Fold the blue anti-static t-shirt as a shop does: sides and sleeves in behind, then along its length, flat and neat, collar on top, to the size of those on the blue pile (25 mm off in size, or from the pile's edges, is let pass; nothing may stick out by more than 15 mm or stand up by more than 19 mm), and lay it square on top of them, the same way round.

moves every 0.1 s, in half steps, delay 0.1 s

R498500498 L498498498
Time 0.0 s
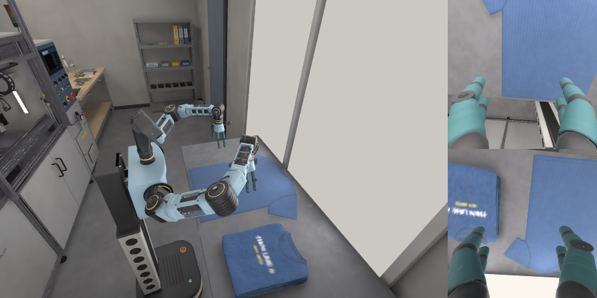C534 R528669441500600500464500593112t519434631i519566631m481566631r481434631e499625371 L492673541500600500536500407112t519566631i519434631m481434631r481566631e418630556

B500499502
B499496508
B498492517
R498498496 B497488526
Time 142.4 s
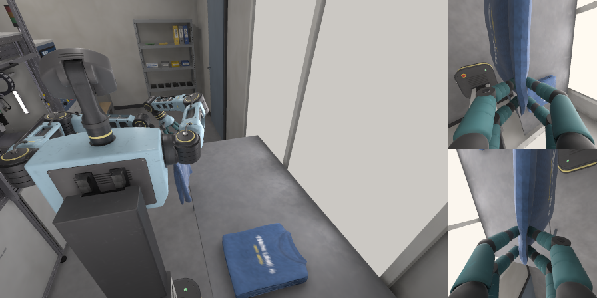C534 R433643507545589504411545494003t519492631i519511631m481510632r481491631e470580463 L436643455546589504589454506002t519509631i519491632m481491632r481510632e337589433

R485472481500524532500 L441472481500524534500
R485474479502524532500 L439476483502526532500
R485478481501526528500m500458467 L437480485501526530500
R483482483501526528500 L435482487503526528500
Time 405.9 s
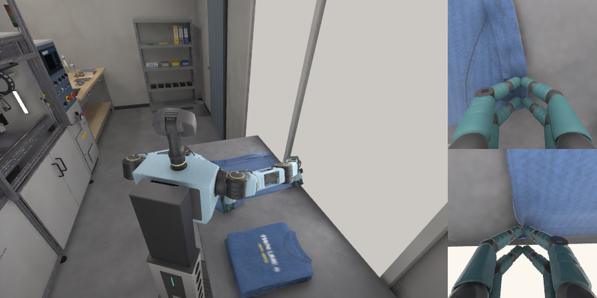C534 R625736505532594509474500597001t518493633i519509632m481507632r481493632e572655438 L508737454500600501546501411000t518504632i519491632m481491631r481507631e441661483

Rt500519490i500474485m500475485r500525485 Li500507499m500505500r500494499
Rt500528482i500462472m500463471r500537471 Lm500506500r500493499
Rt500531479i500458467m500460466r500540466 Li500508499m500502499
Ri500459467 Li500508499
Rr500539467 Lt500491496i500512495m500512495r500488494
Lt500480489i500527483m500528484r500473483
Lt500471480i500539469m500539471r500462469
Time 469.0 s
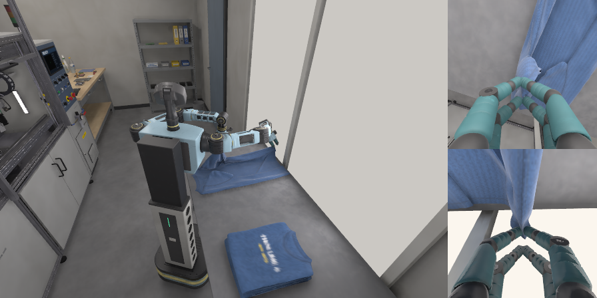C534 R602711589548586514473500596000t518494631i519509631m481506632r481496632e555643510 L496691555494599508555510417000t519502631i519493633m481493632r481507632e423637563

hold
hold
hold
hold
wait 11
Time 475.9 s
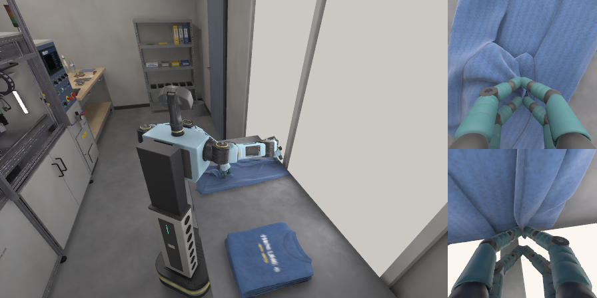C534 R607731569540588525474485595000t518494631i519509631m481506632r481496632e560653489 L504729521512598518560507421000t519502631i519493633m481493632r481507632e437655554

L498500498
hold
hold
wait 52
R496488502 L496486504
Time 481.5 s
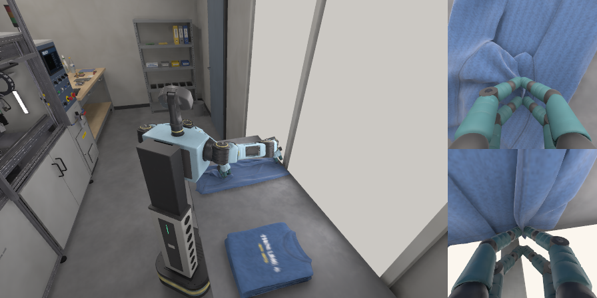C534 R607732569540588525474485595000t518494631i519509631m481506632r481496632e560653489 L504730520512598518561507421000t519502631i519493633m481493632r481507632e437655554

R494480506502500498500 L494472510500500502500
R493470510e500486508 L495460516498502502500
R493466512502500496500 L493452520
R491462514 L493446526498502504500
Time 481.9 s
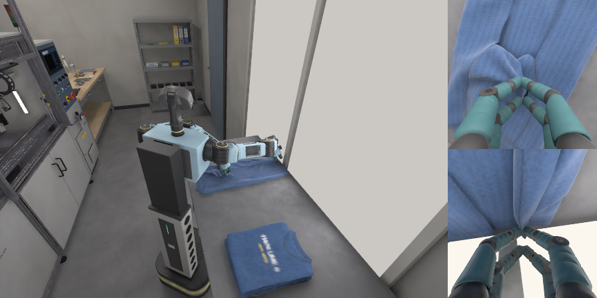C534 R607729570541587526474484595000t518494631i519509631m481506632r481496632e560652489 L504725522512598517560507420000t519502631i519493633m481493632r481507632e437654555

R491462516502500496500 L491444530498502504500
R489460521502500496500 L490442535496502504500
R489460523502502494500 L490442537496504504500
R487460527 L488444541496504506500
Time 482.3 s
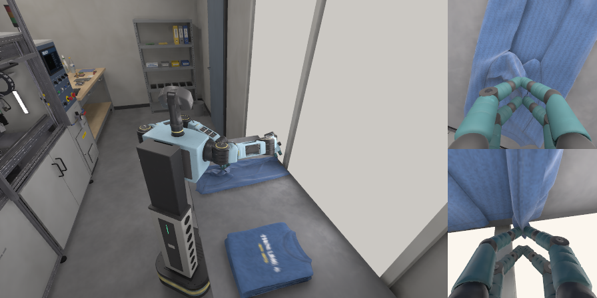C534 R606722574543586526473484595000t518494631i519509631m481506632r481496632e560649490 L503715528510598515559507419000t519502631i519493633m481493632r481507632e433649559

R487464527500500496500 L486448545496502506500
R489466529502500496500 L486450547496500506500
R487468529502500496500 L484454549496500506500
R487470529502500496500 L484458547
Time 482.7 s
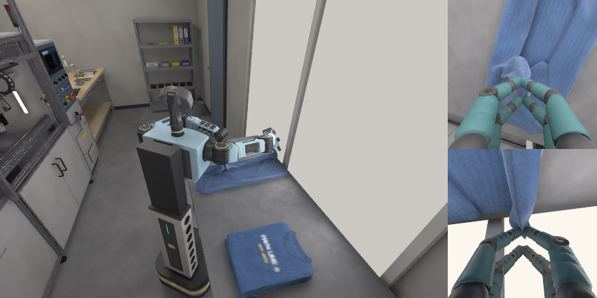C534 R604716579545585527473484595000t518494631i519509631m481506632r481496632e558647493 L501706536507599513557506418000t519502631i519493633m481493632r481507632e429645562

R489474527 L484464545498502504500
R489478525500500496500 L486470541498502504500
R489482523 L488476535498500504500
R489492521502502498500 L491484528
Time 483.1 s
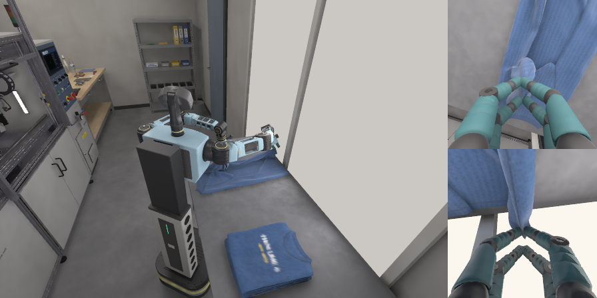C534 R603712584547584527473485595000t518494631i519509631m481506632r481496632e556646497 L499700544504599511557507418000t519502631i519493633m481493632r481507632e425642565

R489502519504502498500 L491492520500500502500
R489512519 L493496516
R489516523504500496500 L493498516500502502500
R487520525504500496500 L493500518
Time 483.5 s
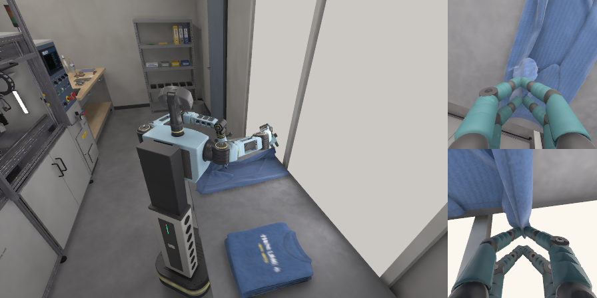C534 R602713588548583528474484595000t518494631i519509631m481506632r481496632e554647500 L498698548503599511556507418000t519502631i519493633m481493632r481507632e423641566

R485522527506500496500 L491500520498500502500
R485526527506500498500 L491500522
R485526529506500498500 L491500522
R485528527508500496500 L491500522500502500500
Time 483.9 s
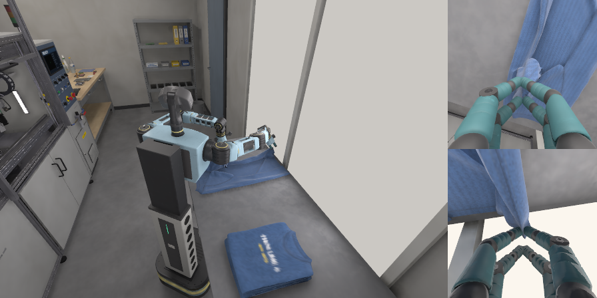C534 R600718593549582530474481595000t518494631i519509631m481506632r481496632e550651505 L497699552502600510556507418000t519502631i519493633m481493632r481507632e422641567

R485526527508502496500 L491498522498502502500
R485526523508502496500 L491498520
R487524521508502496500 L491498518
R487522517506500496500 L491500516
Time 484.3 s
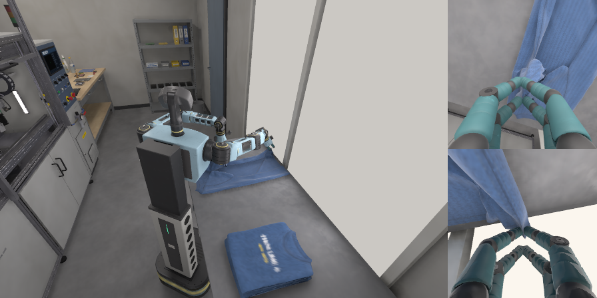C534 R598723598551579533474478594000t518494631i519509631m481506632r481496632e544655510 L496699556501600509555507417000t519502631i519493633m481493632r481507632e420641568

R489518513506500496500 L493500512
L494498508
R494502500
L498498500
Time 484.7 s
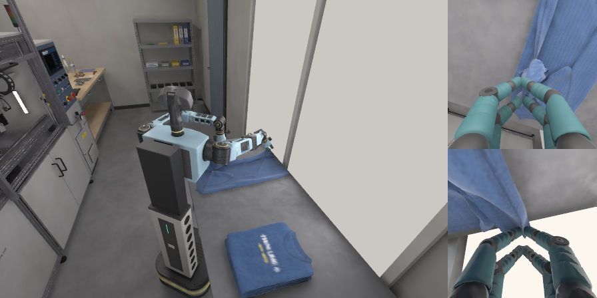C534 R597726601553577535474476593000t518494631i519509631m481506632r481496632e540659514 L495699558501600509555507417000t519502631i519493633m481493632r481507632e419641569

hold
hold
hold
hold
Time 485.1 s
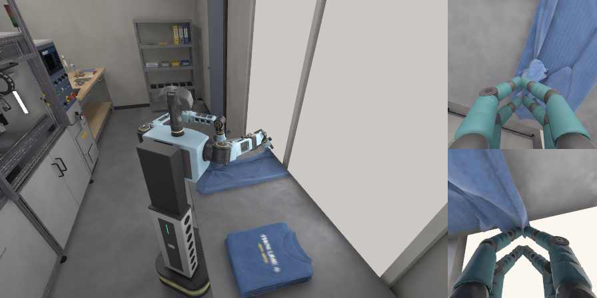C534 R597726601553577535474476593000t518494631i519509631m481506632r481496632e539659514 L495699558501600509555507417000t519502631i519493633m481493632r481507632e419641569

R494496494
hold
hold
R496498494
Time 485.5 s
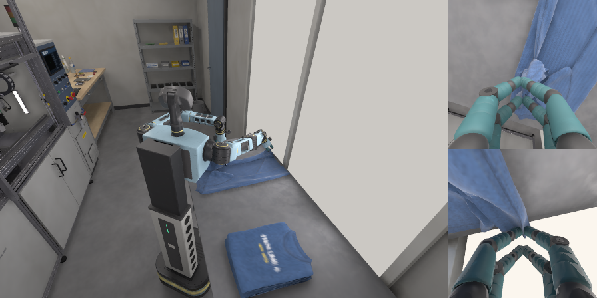C534 R597726600553577535474476593000t518494631i519509631m481506632r481496632e540659514 L495699558501600509555507417000t519502631i519493633m481493632r481507632e419641569

hold
hold
hold
hold
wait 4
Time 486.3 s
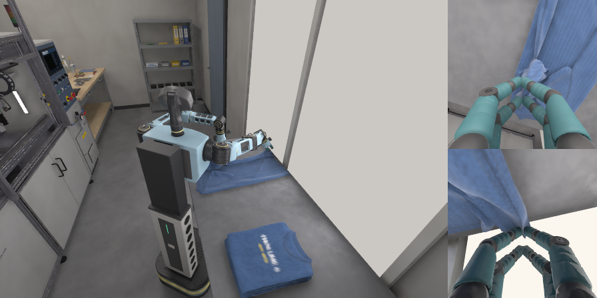C534 R597726600553577535474476593000t518494631i519509631m481506632r481496632e540659513 L495699558501600509555507417000t519502631i519493633m481493632r481507632e419641569

hold
hold
hold
hold
hold
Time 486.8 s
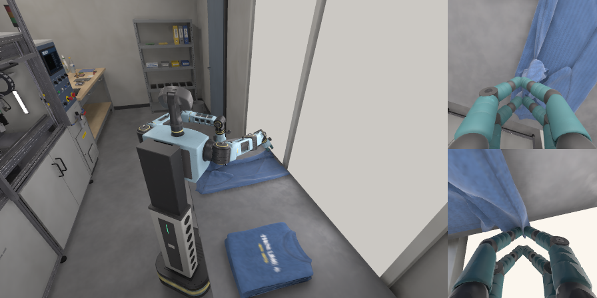C534 R597726600553577535474476593000t518494631i519509631m481506632r481496632e540659513 L495699558501600509555507417000t519502631i519493633m481493632r481507632e419641569

hold
hold
hold
hold
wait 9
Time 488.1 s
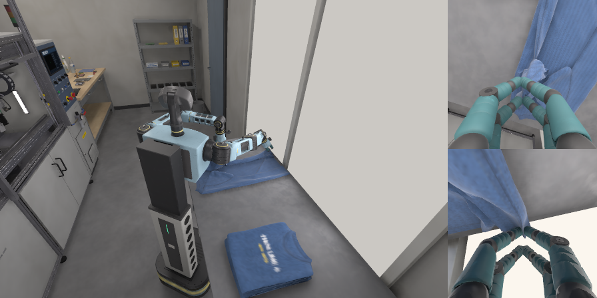C534 R597726600553577535474476593000t518494631i519509631m481506632r481496632e540659513 L495699558501600509555507417000t519502631i519493633m481493632r481507632e419641569

hold
hold
hold
hold
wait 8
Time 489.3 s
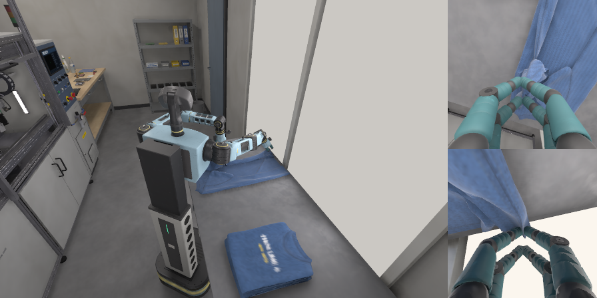C534 R597726600553577535474476593000t518494631i519509631m481506632r481496632e540659513 L495699558501600509555507417000t519502631i519493633m481493632r481507632e419641569

hold
hold
hold
hold
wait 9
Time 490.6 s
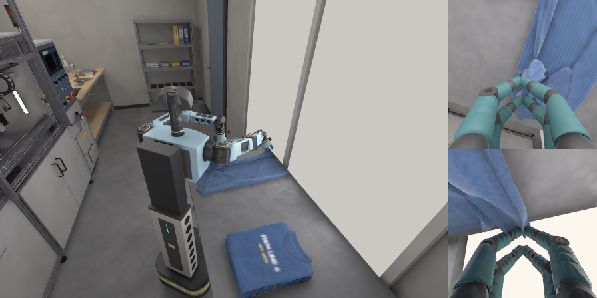C534 R597726600553577535474476593000t518494631i519509631m481506632r481496632e540659513 L495699558501600509555507417000t519502631i519493633m481493632r481507632e419641569

hold
hold
hold
hold
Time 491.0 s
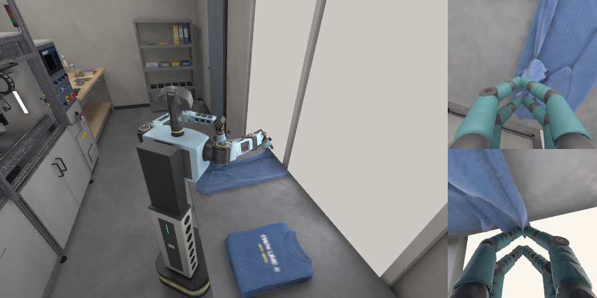C534 R597726600553577535474476593000t518494631i519509631m481506632r481496632e540659513 L495699558501600509555507417000t519502631i519493633m481493632r481507632e419641569

R496494494 L496498498
R496488492 L498492492
R497482488498500502500 L497484486
R499476486 L499480480
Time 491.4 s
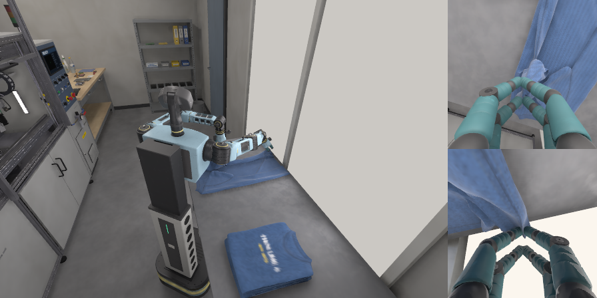C534 R597726600553577535474476593000t518494631i519509631m481506632r481496632e541658513 L495698558501600509555507417000t519502631i519493633m481493632r481507632e419641569

R501472484496500502500 L499478478
R503472482e516476491 L499480476
R503470482496498502500 L501482474
R505470480496498502500 L501490472
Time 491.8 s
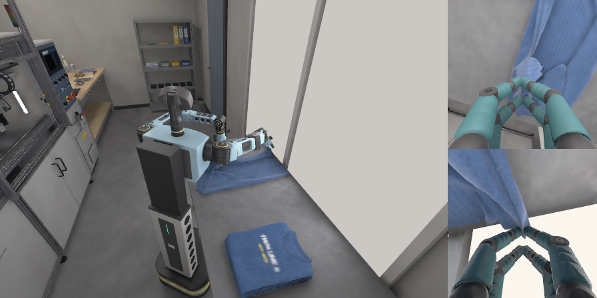C534 R598722598552579533474477594000t518494631i519509631m481506632r481496632e545655510 L495695554501600509555507417000t519502631i519493633m481493632r481507632e420639568

R505470476494498502500 L502496468
R505472474494500502500 L504502464502500498500
R507470474494500502500 L506508460
R509470472494500504500 L506512458
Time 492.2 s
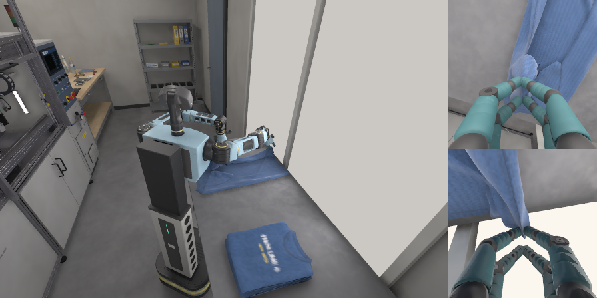C534 R599717595551580532473480594000t518494631i519509631m481506632r481496632e549650507 L496694549501600509555507417000t519502631i519493633m481493632r481507632e422639567

R509468470494500504500 L506514456502502496500
R508470466494498506500 L506516458
R512472463494498504500 L506518458502500496500
R512478461494498504500 L504522460502498496500
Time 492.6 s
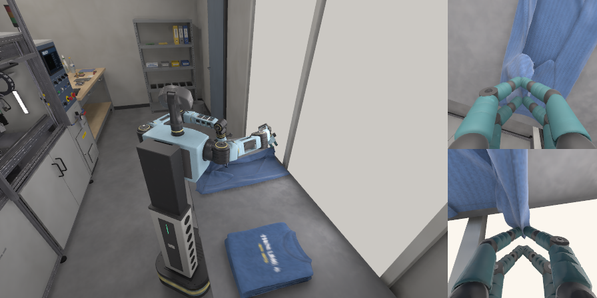C534 R601713590549582529474482595000t518494631i519509631m481506632r481496632e553647502 L498697542503599510555507417000t519502631i519493633m481493632r481507632e425640565

R512486459494500504500 L504524460502498496500
R512494459494500504500 L504528462502498496500
R512502457496500504500 L504530462502498496500
R512508455496500504500 L506532464504498494500
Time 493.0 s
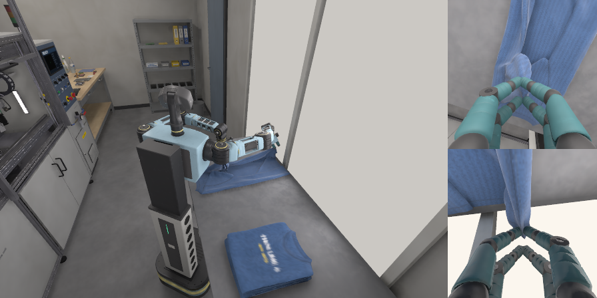C534 R603710583546585527473485595000t518494631i519509631m481506632r481496632e557645496 L499701535505599512556507417000t519502631i519493633m481493632r481507632e428641563

R512512453 L504534464
R510514455498500504500 L504536466504498496500
R508516460498500504500 L502536468502498496500
R508520462 L505536470502498494500
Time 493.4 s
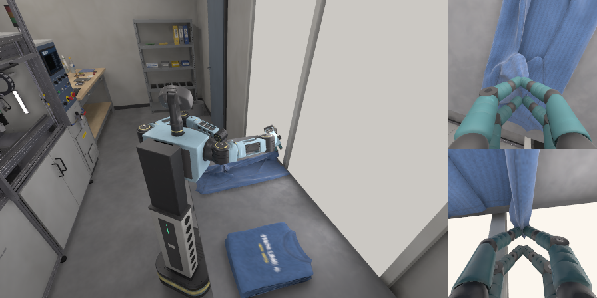C534 R606712575544586525474485595000t518494631i519509631m481506632r481496632e560645490 L500707529507599514557507418000t519502631i519493633m481493632r481507632e431644561

R508522464498498504500 L503536472502498494500
R506524466 L503536472500498494500
R506526468498500504500 L501534472500498494500e509524490
R505528470 L501534476500496494500e506526492
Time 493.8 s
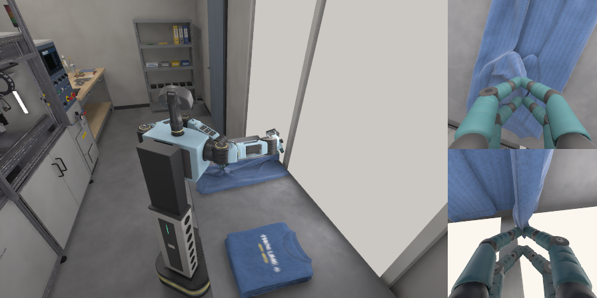C534 R608716569542587525473486595000t518494631i519509631m481506632r481496632e562646485 L502714524510598515558506419000t519502631i519493633m481493632r481507632e434647558

R505528474498500504500 L501534476
R503528476 L501534480500498496500
R503528480 L501534480500498494500
R503526482 L499532482
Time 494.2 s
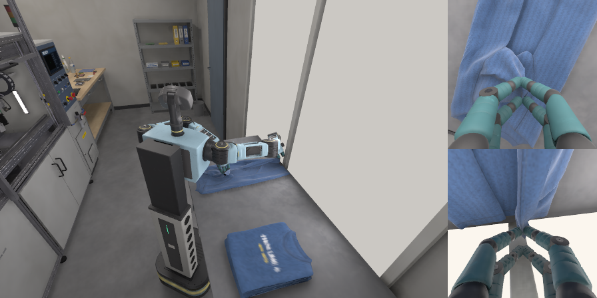C534 R609722564540588524474486595000t518494631i519509631m481506632r481496632e563648482 L502720520512598515560505420000t519502631i519493633m481493632r481507632e436651557

R501526486e498504502 L499530484500498494500
R499526486500500502500 L499528486498500496500
R500524490 L499526488498500496500
R500522492 L500522490496500496500
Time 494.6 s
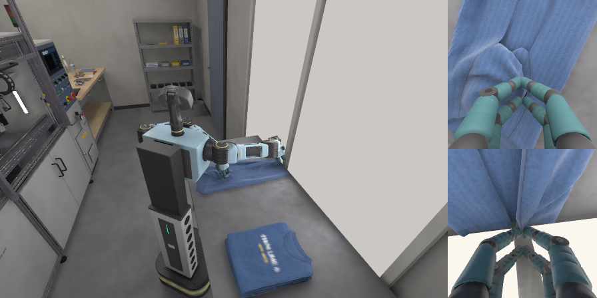C534 R610727562540588524474486595000t518494631i519509631m481506632r481496632e563649482 L503726517515598515561503421000t519502631i519493633m481493632r481507632e436654555

R500520494 L500520492
R498512494
L498506496
hold
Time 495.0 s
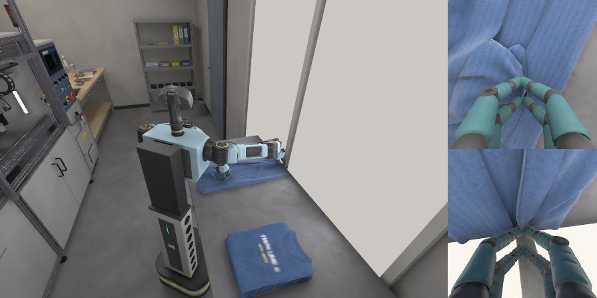C534 R610731561539589524474486595000t518494631i519509631m481506632r481496632e562650482 L503729516516598513561501421000t519502631i519493633m481493632r481507632e436656555

hold
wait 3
R498498500
R500500502
hold
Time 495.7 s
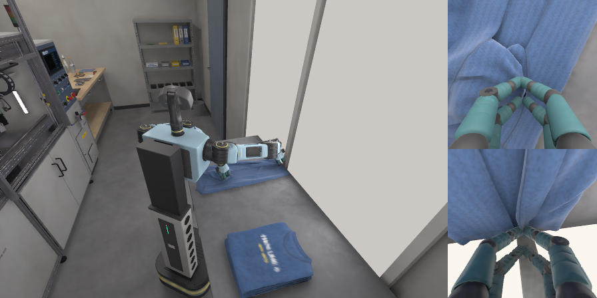C534 R610731561539589524474486595000t518494631i519509631m481506632r481496632e562650482 L503730516516598513561500421000t519502631i519493633m481493632r481507632e436656554

R498498500
hold
hold
hold
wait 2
